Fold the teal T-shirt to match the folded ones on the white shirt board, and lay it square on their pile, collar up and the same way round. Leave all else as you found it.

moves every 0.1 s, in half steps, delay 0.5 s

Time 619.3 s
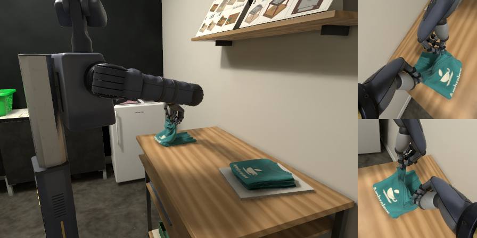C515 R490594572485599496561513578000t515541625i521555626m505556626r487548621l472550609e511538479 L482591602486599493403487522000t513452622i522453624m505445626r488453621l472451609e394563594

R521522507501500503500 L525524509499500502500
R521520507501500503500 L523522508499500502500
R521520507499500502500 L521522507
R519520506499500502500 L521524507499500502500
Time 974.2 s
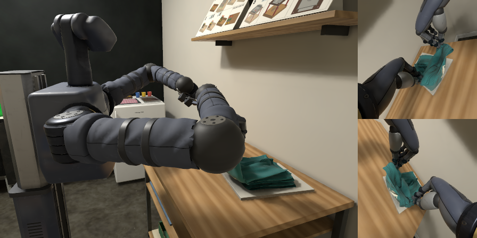C515 R545572440517598504570485570000t512541625i521549625m506554627r488547621l473549609e513535340 L538572473517598504407515533000t515455625i523444627m505455624r487453622l472451609e463519547

R548498510502500496500e506496520 L547498512502500496500
R547502512502500496500 L549502513500500496500
R548506510502500496500 L547508512500500496500
R547514512502500496500 L548512510e523506482
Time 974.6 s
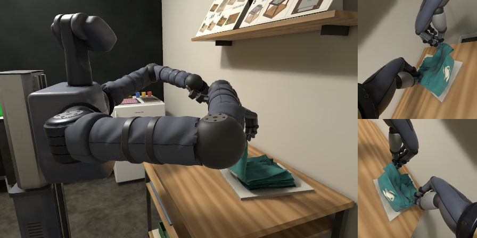C515 R557568442520598505569482570000t512541625i521549625m506554627r488547621l473549609e515535344 L550568475521598505408518534000t515454625i523444627m505455624r487453622l472451609e466518544

R546518509 L546516509502498496500
R544520510500500496500 L544520508
R542522509 L541522511500500496500
R537520510502500496500 L537520510
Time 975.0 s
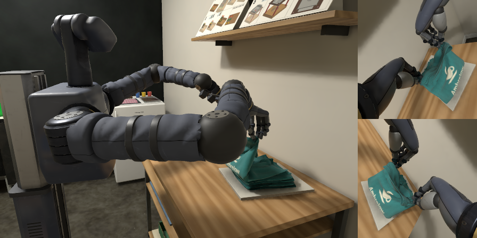C515 R568569445522597506568480570000t512541625i521549625m506554627r488547621l473549609e516536348 L560569478523597505408520534000t515454625i523444627m505455624r487453622l472451609e470521541

R534522506 L535522509
R532524507 L532524507501500498500
R530528506 L530528506
R528530506499500497500 L527530507501500498500
